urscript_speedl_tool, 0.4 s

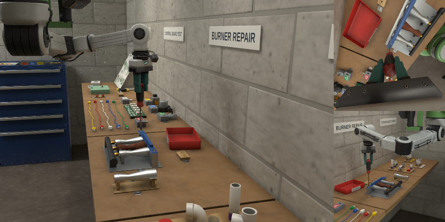R -105 240 1383, 0 100 0, -62 0 -79, 31. Base. Camera 481, 0 23 97, 100 -1 0

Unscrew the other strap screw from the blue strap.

speedl(in_tool([0.002, 0.001, -0.014, 0.00, 0.00, 1.08]), a=5)
rq_move(254)
set_base([0.000, 0.000, 0.000])
